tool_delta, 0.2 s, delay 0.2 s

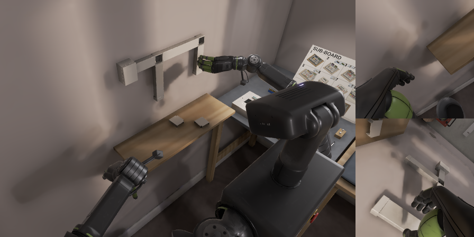R 135 620 1073, -68 6 73, -73 4 -68, 47, tips 15 16 124, 21 78 126, 4 78 125, -12 78 122, -28 80 110. L -172 772 502, 0 100 0, 67 0 -74, 96, tips 15 12 123, 21 -106 124, 4 -106 125, -13 -107 122, -28 -104 102. Base. Camera 1769, 1 68 74, 100 -1 0

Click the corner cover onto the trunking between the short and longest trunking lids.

R500501490500500500499t500500500i500500500m499500500r500500500l500500500 L500500500500500500500 B500500500
